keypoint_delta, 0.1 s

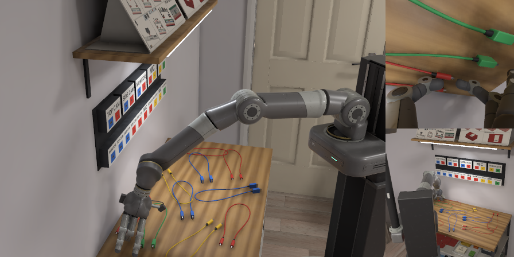R -232 1063 1357, -33 94 -12, 11 -9 -99, 24, tips 0 -24 158, 30 124 157, 0 23 160, -30 124 157. Base. Camera 1852, 0 42 91, 100 -1 0

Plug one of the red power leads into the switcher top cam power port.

R510493498500500495499501504t500500500i500500500m500500500r500500500 B500500500
